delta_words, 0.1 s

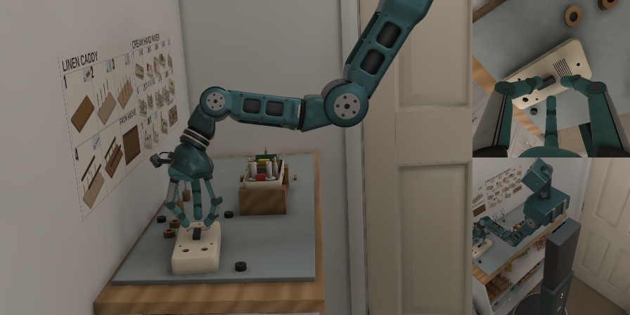R -119 443 1224, 1 100 0, 87 -1 49, 36, tips 0 -26 153, 23 13 152, -23 13 153. Base. Camera 527, -2 25 97, 100 8 0

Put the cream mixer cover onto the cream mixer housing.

R left 1 down 6 near 1 tipleft 1 close 1i501500501m500500500 B500500500
